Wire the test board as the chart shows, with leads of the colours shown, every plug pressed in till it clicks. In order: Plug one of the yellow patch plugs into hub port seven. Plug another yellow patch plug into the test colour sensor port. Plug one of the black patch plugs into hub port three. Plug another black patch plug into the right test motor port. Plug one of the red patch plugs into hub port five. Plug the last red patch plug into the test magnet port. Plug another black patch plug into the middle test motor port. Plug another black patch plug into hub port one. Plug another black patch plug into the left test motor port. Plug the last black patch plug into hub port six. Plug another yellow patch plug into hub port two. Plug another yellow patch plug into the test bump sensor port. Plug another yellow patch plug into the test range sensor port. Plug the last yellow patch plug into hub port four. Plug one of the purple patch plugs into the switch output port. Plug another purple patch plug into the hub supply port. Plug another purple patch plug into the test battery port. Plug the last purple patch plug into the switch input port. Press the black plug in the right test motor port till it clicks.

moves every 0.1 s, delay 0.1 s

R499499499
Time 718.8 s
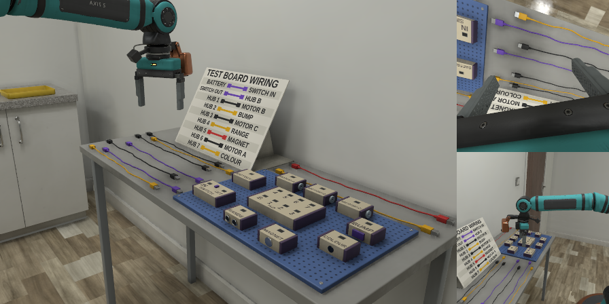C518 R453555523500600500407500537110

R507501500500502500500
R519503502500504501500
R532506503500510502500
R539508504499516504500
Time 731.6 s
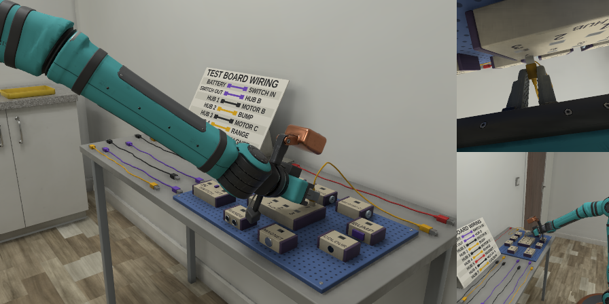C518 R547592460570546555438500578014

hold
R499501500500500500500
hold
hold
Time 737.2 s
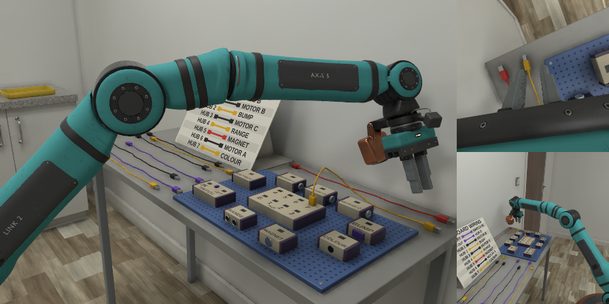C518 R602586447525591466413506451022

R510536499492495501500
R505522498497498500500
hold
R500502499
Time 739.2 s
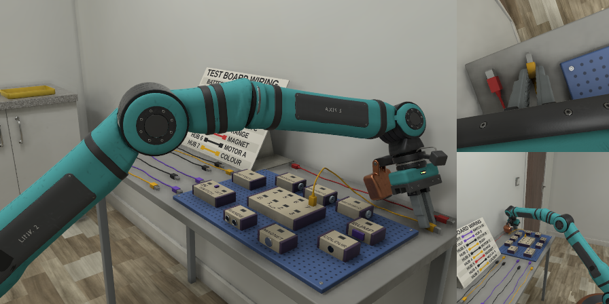C518 R609605449523589461414500449011

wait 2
R498487499
R497474499501501501500
R493459498506502504500
R489451497511505507500
R486450495516506510500
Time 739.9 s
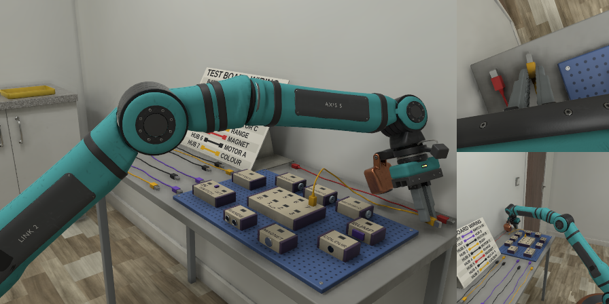C518 R608600449522590462413500450011

R485452495519507511500
R482457493521507512500
R479460492522507512500
R474465490522506512500
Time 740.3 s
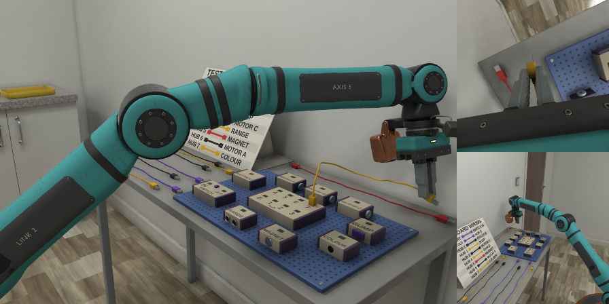C518 R604585447510597478410499456011

R471469488522505511500
R467474487523504511500
R464480485523503511500
R462485485524502511500
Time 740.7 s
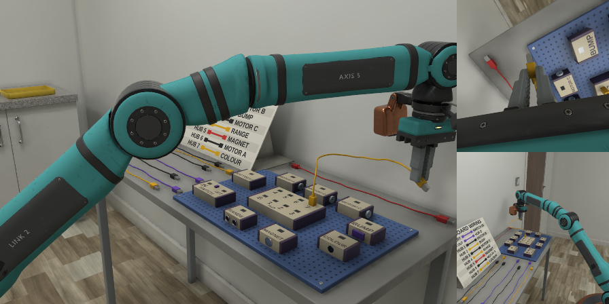C518 R596575444497600502408498461011

R461489483524501510500
R461492483524499510500
R461494483523497510500
R461495483523495511500
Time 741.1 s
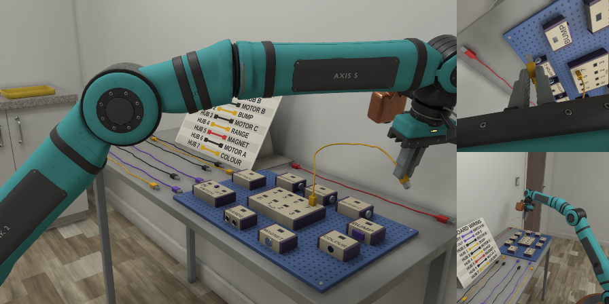C518 R583571439485594530408498461011

R462495483522494511500
R463496482522493511500
R463496482522493511500
R464500482522492511500
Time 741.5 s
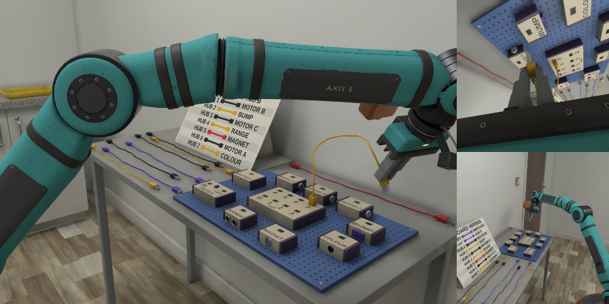C518 R571570434473582550411498455011

R465505483521491511500
R468511484520489511500
R471518485519489512500
R475530486517490511500
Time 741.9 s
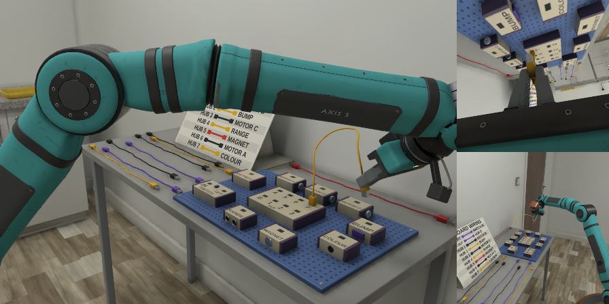C518 R562572429461568562415499447011

R478540488515491510500
R483543491510494507500
R487538494
R492524497
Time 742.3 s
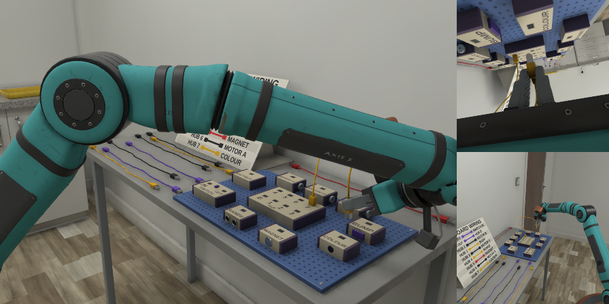C518 R555583425448551568421500439011

R495512499
hold
hold
hold
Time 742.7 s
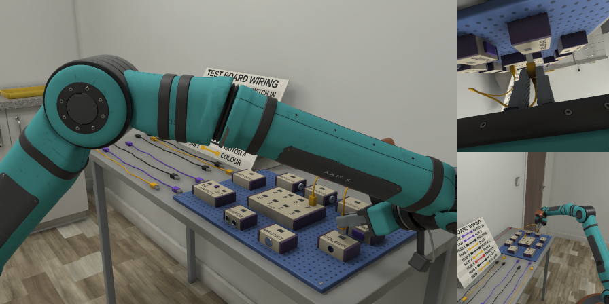C518 R553589425446550568421500438011

hold
hold
R499500499
R499501499
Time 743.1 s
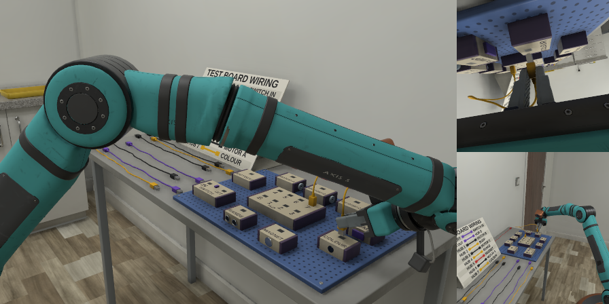C518 R554589425446550568421500438011

R499503499
R499504499
R499505499
R499505499
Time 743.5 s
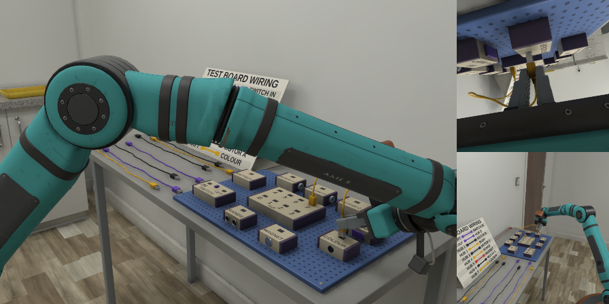C518 R554590425446550568421500438011

R499504500
hold
hold
hold
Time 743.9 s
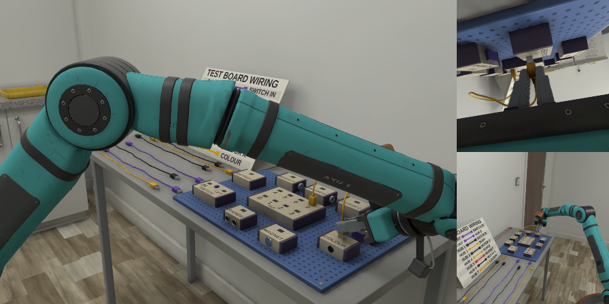C518 R554592424446549568421500438011

R499503500
R499506500
R498508501
R498510502
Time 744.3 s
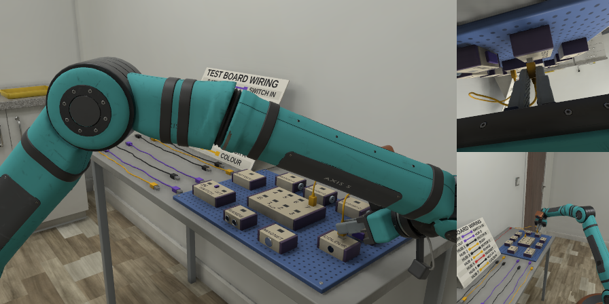C518 R554592424446550568421500438011

R497510502
R497507502
R498502501
R498500501
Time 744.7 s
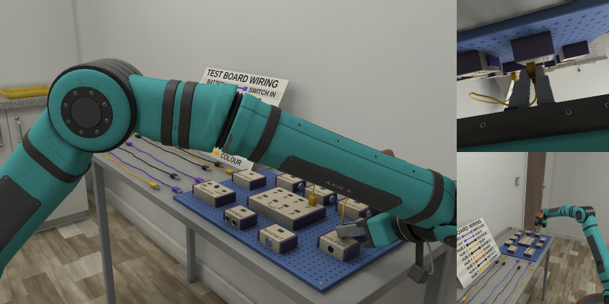C518 R554594424446549569421500438011

hold
hold
R498500501500500499511
hold
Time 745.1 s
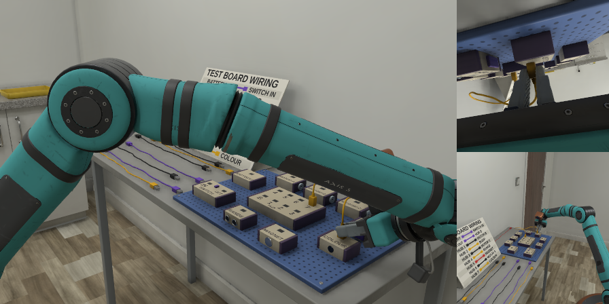C518 R554594424446549568421500438011

hold
R499497499500500500500
R500496498
R504489493
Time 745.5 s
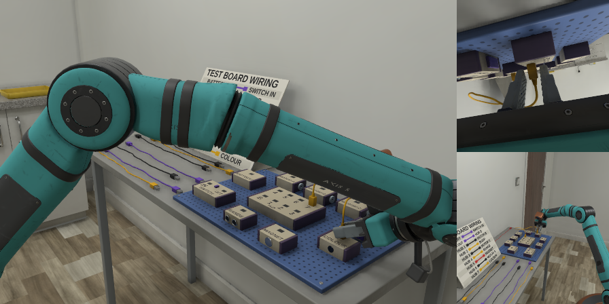C518 R553594425446550568422500438022

R508478488
R509460486499501499500
R508446488497504498500
R503438494494509496500
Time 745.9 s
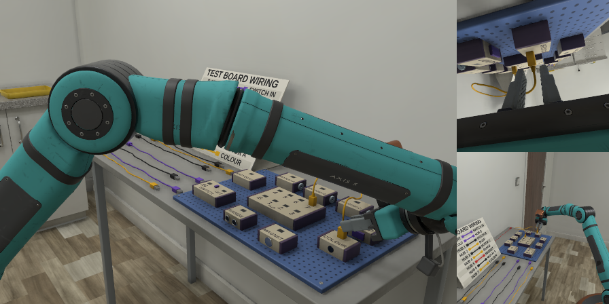C518 R556585421447550568421500439022

R498438499491514494500
R491446506489518492500
R484456513487519492500
R477469521486520492500
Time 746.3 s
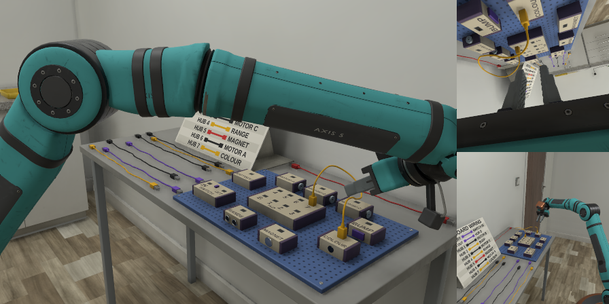C518 R556569422460559570413499450022

R472479528485520492500
R468488532484519493500
R465493535483518494500
R463496537482518495500
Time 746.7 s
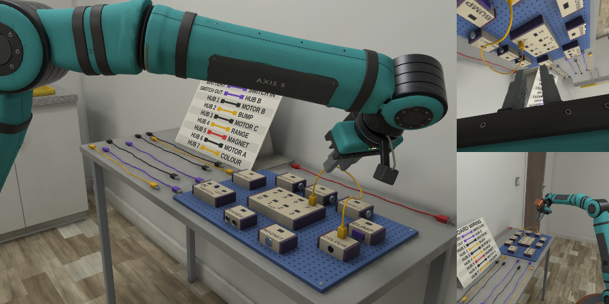C518 R547563430479573565405500470022

R461497539481517495500
R458498541479515495500
R456498543478513496500
R454498546477510496500
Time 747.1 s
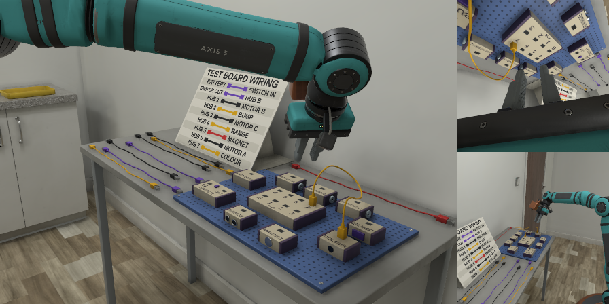C518 R536563443493586550401499487022

R453497548476507497500
R452497549476502497500
R452497549476498498500
R452498548476494498500
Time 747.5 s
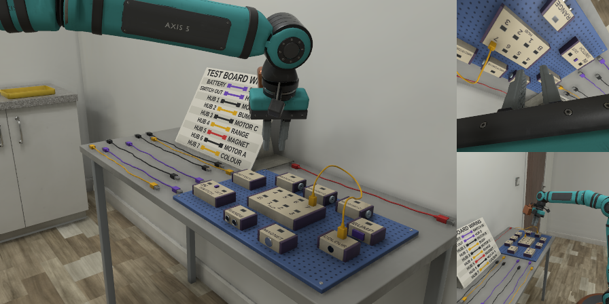C518 R521563458499596527400500494022

R453498546477491497500
R455498544478488497500
R458498542480486496500
R460498540481484496500
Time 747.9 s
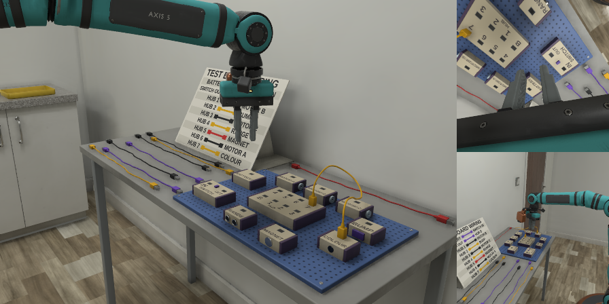C518 R507563473500600501401500485022

R462498538482483495500
R463498537483482495500
R465498535484482494500
R466498534485481494500
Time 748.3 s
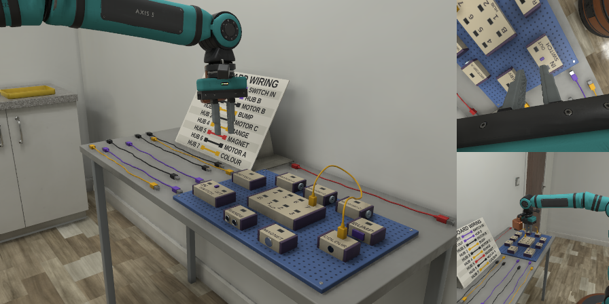C518 R496563485507598482406501467022

R466498533485480493500
R465499535486480493500
R462499539487481492500
R458502543490485493500
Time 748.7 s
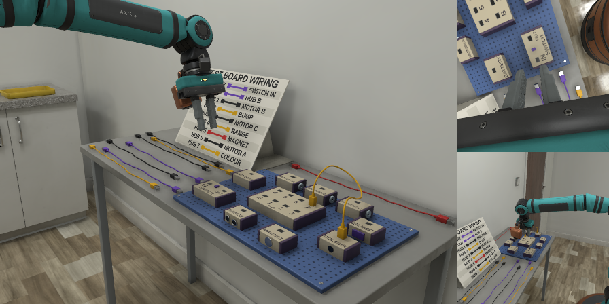C518 R484563498521592468416500445022

R454508546493489495500
R454518546
R457530544
R464544537500499500500
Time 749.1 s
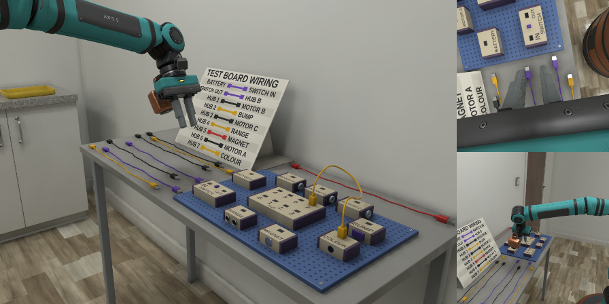C518 R472566511529589464422500437022

R470554530
R477560522
R481562517
R486555513
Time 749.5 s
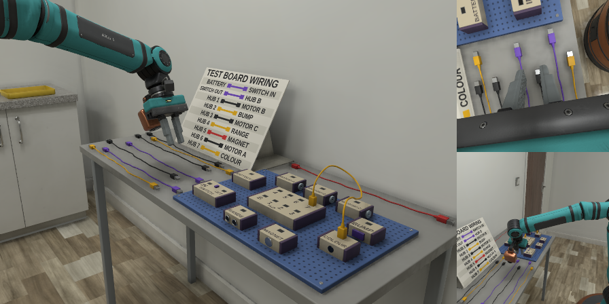C518 R463583520529589464422500437022

R489544509
R493528505
hold
hold
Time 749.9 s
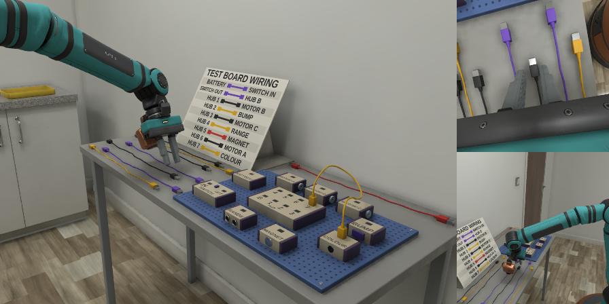C518 R460596524529589464422500437022

R499500500
hold
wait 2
R500509500
R500519500
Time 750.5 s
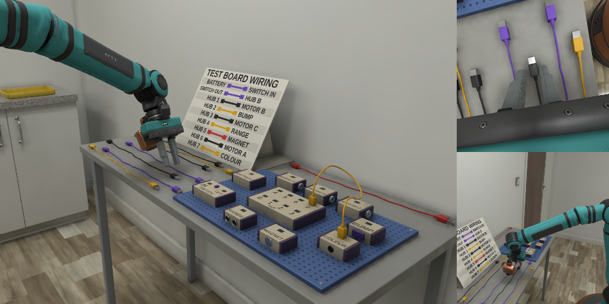C518 R459597524529589465422500437022

R500524500500499500500
R500521499
R499513499
hold
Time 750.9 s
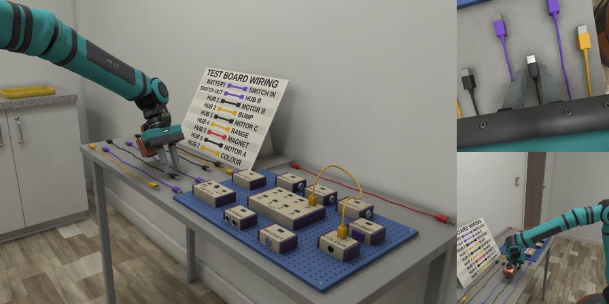C518 R460604524529589465423500436022

hold
R499499499500500500478
hold
hold
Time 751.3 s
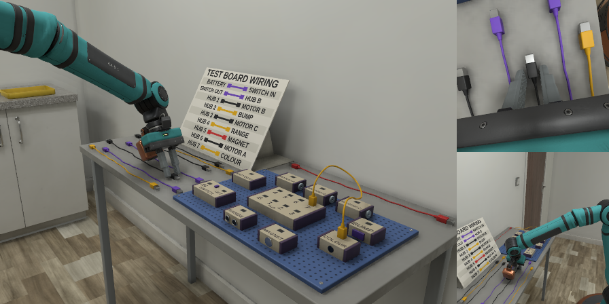C518 R460605524529589465423500436014

hold
R500497500
R500486499
R502473497501500500500
R506455491502500500500
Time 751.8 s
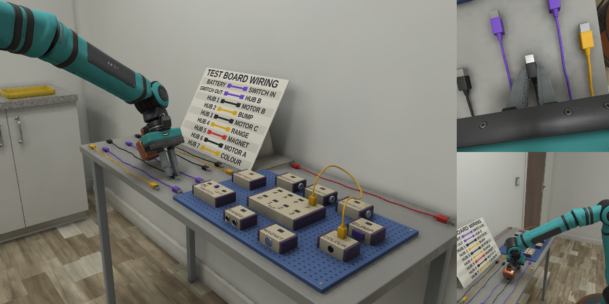C518 R460605524529589465423500436014

R512444484504500499500
R519439476507501499500
R524440469510501499500
R531450461513501498500
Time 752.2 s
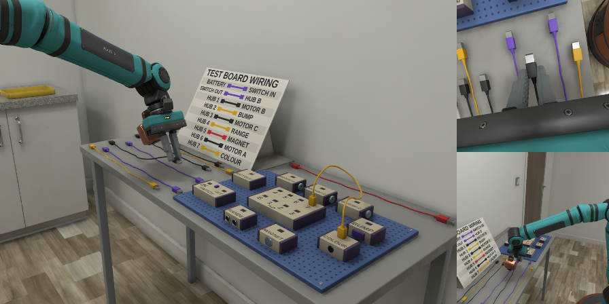C518 R463590520529590468423502436014

R536462454515501498500
R541475448517501497500
R543485445519502498500
R544492444519503498500
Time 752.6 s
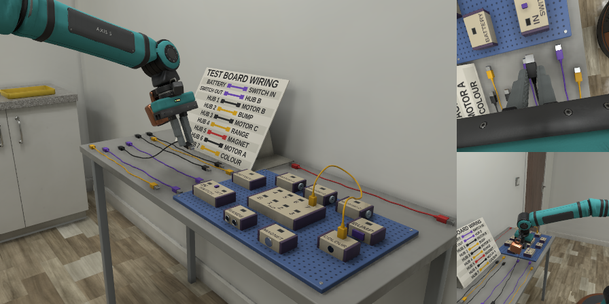C518 R473576507530594482422513439014

R545494444520503498500
R545495443519504497500
R545495443519504497500
R545495443519505497500
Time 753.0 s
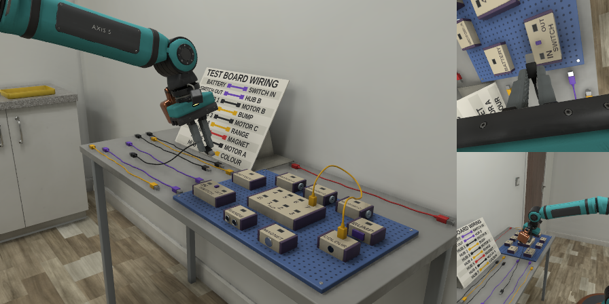C518 R488575490531595501421527445014

R545496443519506498500
R546496443519506498500
R546495442518507498500
R546495442518507498500
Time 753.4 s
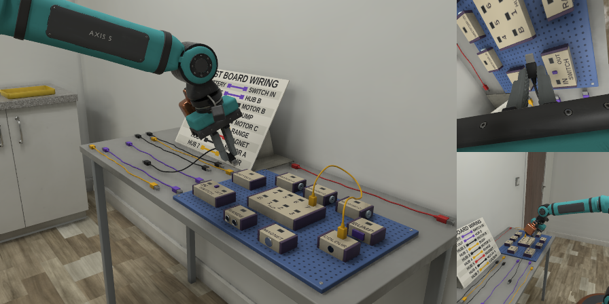C518 R504573470533592521418540458014

R546495442518508499500
R546496442518508499500
R545498445518508500500
R539501457519509500500
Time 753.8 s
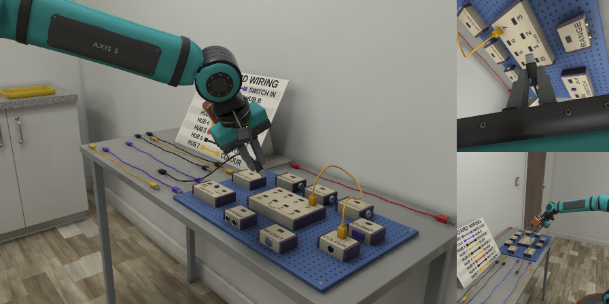C518 R516572454536587535416546472014

R530504472520511500500
R519506488521513500500
R510505498521514501500
R504504503522514501500
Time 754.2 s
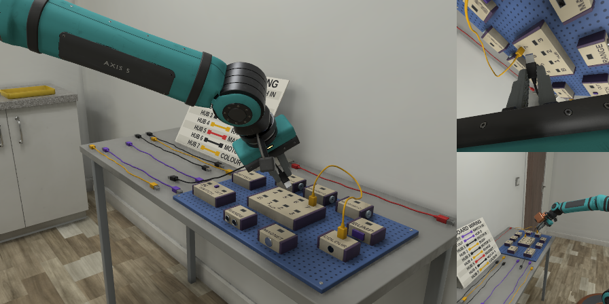C518 R528574443541577550413550495014

R502503506522514502500
R502504506521515503500
R503504506521516503500
R503505505520516504500
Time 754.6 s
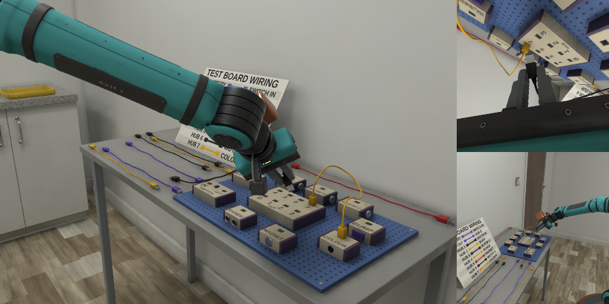C518 R529575444547566558413547517014

R503505505520517504500
R503505504519517505500
R504505504519517506500
R505506504518518507500
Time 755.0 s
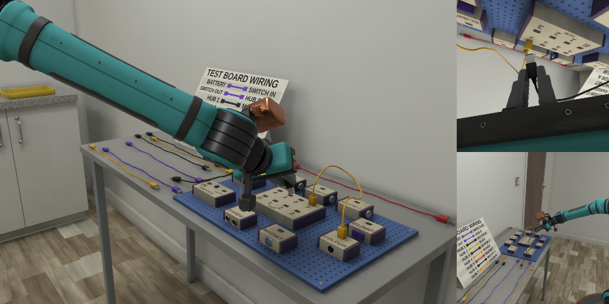C518 R531578446556554563417535544014

R505506504518518508500
R506507504517518508500
R506507504516518509500
R507511506515518509500
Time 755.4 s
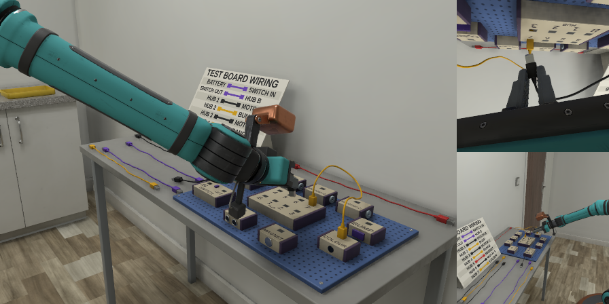C518 R533580448564547561426517565014

R509515509513517509500
R510520511510512506500
R509524511
R506519508502503501500
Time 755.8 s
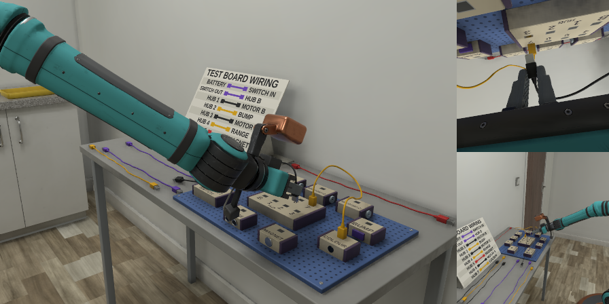C518 R535584450569546556436502577014

hold
hold
hold
hold
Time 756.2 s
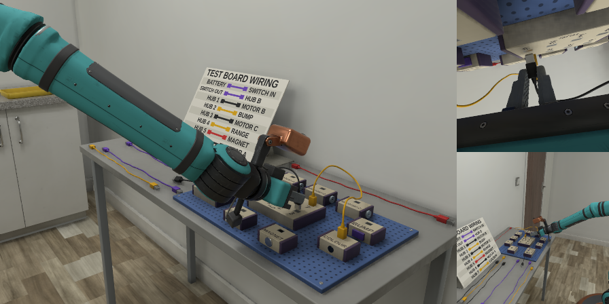C518 R537589452570545555438500579014

hold
R499500499
R499501499
R499503499
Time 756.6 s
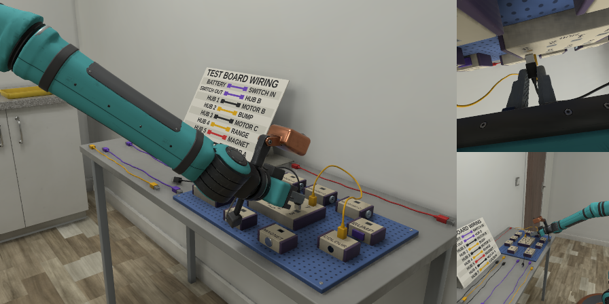C518 R537589452570545555438500578014

R499503499
R499505499
R499505500
R499504500
